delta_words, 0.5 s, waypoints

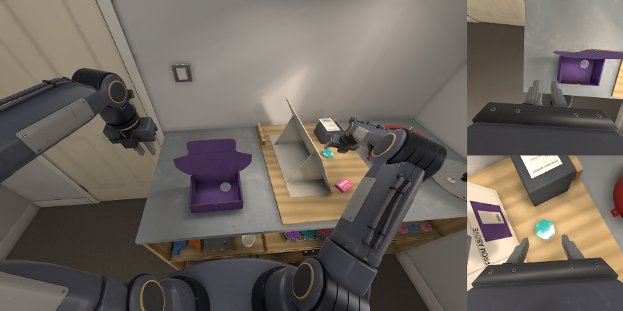R 502 621 605, 13 88 45, 96 0 -27, 67. L -267 389 369, -1 99 17, 100 0 8, 24. Base. Head -4 48. Camera 716, 0 74 67, 100 0 0

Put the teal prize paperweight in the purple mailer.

R right 9 down 66 away 34 tipaway 0 open 15 L right 0 tipaway 0 B500500500
